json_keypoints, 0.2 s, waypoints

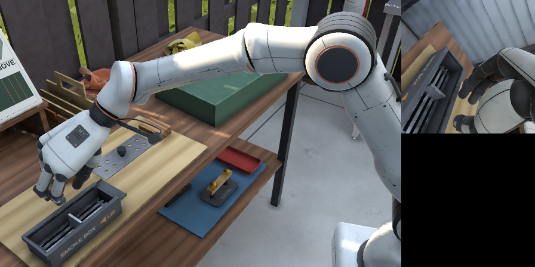R 795 31 108, 39 -9 -92, 40 91 7, 31, tips 22 40 177, 34 91 178, 9 92 178, -14 58 85, -31 57 77. Camera 349 583 750, 19 -78 -60, -97 -24 0
{"arm": {"points": [748.2, 42.2, 217.8, 784.4, 7.7, 105.8, 804.7, 54.2, 109.6], "thumb": [21.6, 39.8, 177.0], "index": [34.0, 91.5, 178.1], "middle": [9.0, 92.5, 177.9], "ring": [-13.6, 57.7, 85.1], "little": [-30.8, 56.6, 77.2]}}

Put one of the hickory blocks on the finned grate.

{"arm": {"points": [810.4, -41.7, 216.7, 836.8, -99.0, 102.1, 878.4, -4.2, 111.6], "thumb": [21.5, 10.6, 177.0], "index": [33.5, 121.4, 178.2], "middle": [9.0, 120.8, 178.0], "ring": [-13.6, 57.5, 90.2], "little": [-30.6, 56.2, 80.7]}}
